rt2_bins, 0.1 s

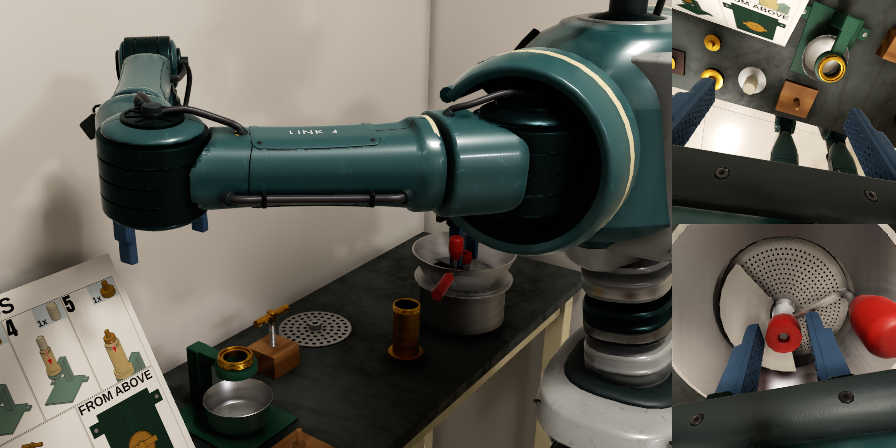R 341 -328 125, 0 -1 -100, 19 98 -1, 37. L 486 238 323, 0 0 -100, 0 -100 0, 110. Base. Camera -181 873 680, 51 -78 -36, -84 -55 -1

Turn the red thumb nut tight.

0 128 128 128 128 128 128 252 128 128 128 128 128 128 0 128 128 128
